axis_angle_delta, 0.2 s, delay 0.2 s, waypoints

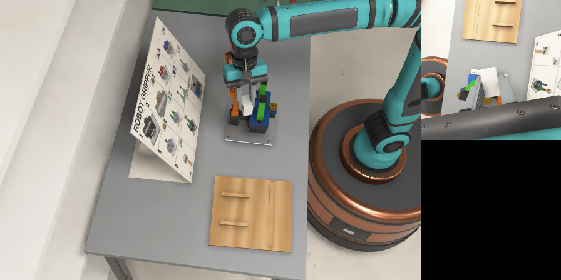R 654 -26 1036, 3 37 -93, 100 -9 0, 25. Camera 1012 660 2082, -18 -49 -85, -95 32 2

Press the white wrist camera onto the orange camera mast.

position: 0.0 -5.6 0.9; rotation: -0.03 0.00 -1.00 17.4; gripper: 0.0
